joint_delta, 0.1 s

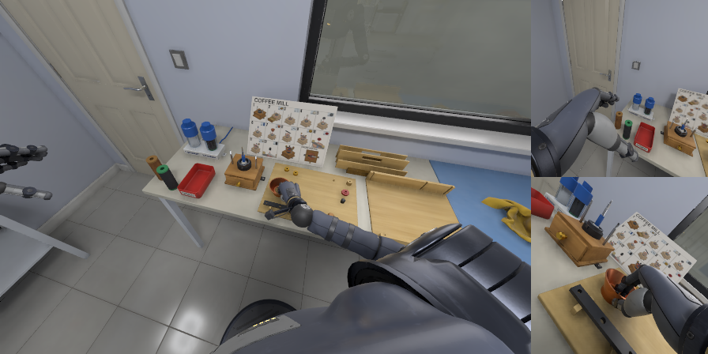R joints -3 39 -30 112 -27 -54 73, 504 -280 40, 43 -10 -90, 87 -22 44, 0, tips 15 40 124, 23 54 126, 6 54 125, -10 40 61, -21 40 55. L joints 21 55 9 115 79 -62 39, 542 296 401, 28 -70 -65, -95 -12 -28, 96, tips 15 12 123, 21 -106 124, 4 -106 125, -13 -107 122, -28 -104 102. Torso joints 784. Base. Head -24 49. Camera 121 -31 672, 60 -27 -75, -41 -91 0

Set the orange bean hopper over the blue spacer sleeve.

R500500500500501500500500t502517493i499492497m500491495r500501496l500501497 B500500500
